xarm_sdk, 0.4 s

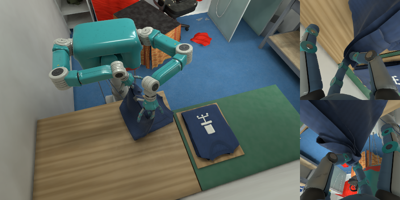R 332 114 251, -16 30 -94, -96 -27 7, 0, tips 0 -4 121, 75 0 122, 0 7 125, -76 0 122. L 572 182 251, 39 -7 -92, -90 -26 -36, 0, tips 0 8 120, 75 0 122, 0 -5 124, -75 0 122. Base. Camera 966 94 1132, -49 10 -86, 21 98 0
right.set_servo_cartesian([332.4, 113.8, 250.7, 175.5, 19.1, -75.6])
right.set_gripper_position(0)
right.move_thumb(0.0, -4.3, 120.8)
right.move_index(75.4, 0.0, 122.1)
right.move_middle(0.0, 7.4, 124.9)
right.move_ring(-75.9, 0.0, 121.9)
left.set_servo_cartesian([572.2, 181.9, 251.5, -158.6, -9.7, -77.7])
left.set_gripper_position(0)
left.move_thumb(0.0, 7.7, 120.0)
left.move_index(74.8, 0.0, 121.9)
left.move_middle(0.0, -4.5, 124.5)
left.move_ring(-75.4, 0.0, 121.9)
base.move(0.0, 0.0, 0.0)

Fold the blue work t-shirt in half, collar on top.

right.set_servo_cartesian([341.9, 80.6, 287.2, 175.2, 19.9, -76.2])
right.move_thumb(0.0, 22.6, 96.9)
right.move_index(75.3, 0.0, 122.2)
right.move_middle(0.0, -35.0, 76.1)
right.move_ring(-75.5, 0.0, 122.1)
left.set_servo_cartesian([581.8, 147.2, 288.0, -157.8, -8.5, -77.6])
left.move_thumb(0.0, -17.3, 99.1)
left.move_index(74.9, 0.0, 121.9)
left.move_middle(0.0, 36.4, 75.6)
left.move_ring(-75.7, 0.0, 121.5)
